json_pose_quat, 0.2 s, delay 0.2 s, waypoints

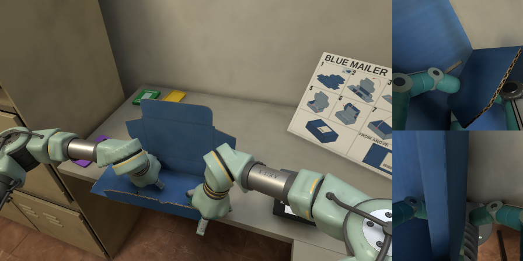R 461 -96 5, -2 22 -98, -44 -88 -19, 30, tips 0 -33 135, 20 12 130, -11 5 132. L 548 101 5, 44 10 -89, 89 7 45, 2, tips 0 6 132, 15 3 130, -5 -2 132. Base. Camera 136 -226 615, 71 29 -64, 34 -94 -5
{"right": {"position": [0.461, -0.096, 0.005], "rotation": [0.105, -0.969, 0.223, 0.033], "gripper": 0.030, "thumb": [0.000, -0.033, 0.135], "index": [0.020, 0.012, 0.130], "middle": [-0.011, 0.005, 0.132]}, "left": {"position": [0.548, 0.101, 0.005], "rotation": [0.135, 0.652, 0.721, 0.192], "gripper": 0.002, "thumb": [0.000, 0.006, 0.132], "index": [0.015, 0.003, 0.130], "middle": [-0.005, -0.002, 0.132]}, "base": [0.000, 0.000, 0.000]}

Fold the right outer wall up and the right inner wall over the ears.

{"right": {"position": [0.464, -0.097, 0.006], "rotation": [0.109, -0.968, 0.224, 0.034], "gripper": 0.001, "thumb": [0.000, -0.013, 0.125], "index": [0.002, 0.001, 0.119], "middle": [0.011, -0.006, 0.112]}, "left": {"position": [0.544, 0.106, -0.017], "rotation": [0.118, 0.662, 0.712, 0.200], "gripper": 0.012, "thumb": [0.000, -0.013, 0.116], "index": [-0.011, 0.006, 0.111], "middle": [0.016, 0.009, 0.108]}}
